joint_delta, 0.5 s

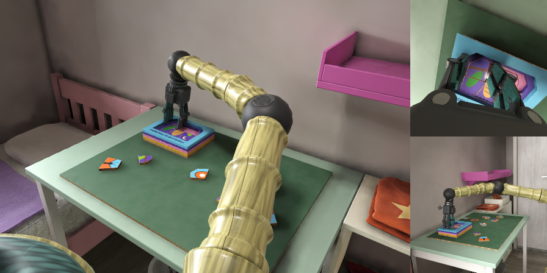R joints 105 23 74 56 -71 -81 63, 1005 -159 70, 11 11 -99, -54 -83 -15, 53. Torso joints 415. Camera -114 -228 619, 87 -4 -49, -3 -100 2

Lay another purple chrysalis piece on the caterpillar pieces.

R504503510505491486505500 T499
